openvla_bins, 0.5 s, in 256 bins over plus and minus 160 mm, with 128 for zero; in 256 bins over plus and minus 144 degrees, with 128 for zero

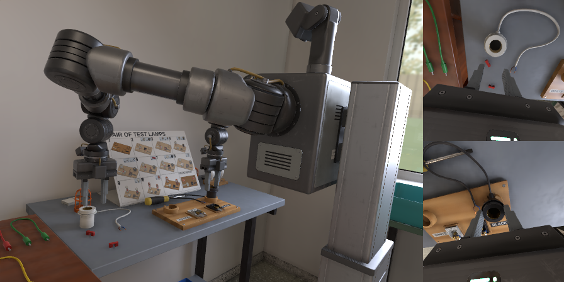R 2 186 1170, -9 99 12, 68 -3 73, 45. L -345 174 842, -9 99 13, 78 -1 63, 41. Base. Camera 403, 9 -99 -12

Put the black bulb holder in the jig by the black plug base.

129 129 128 128 128 128 139 128 128 128 128 128 128 94 128 128 128
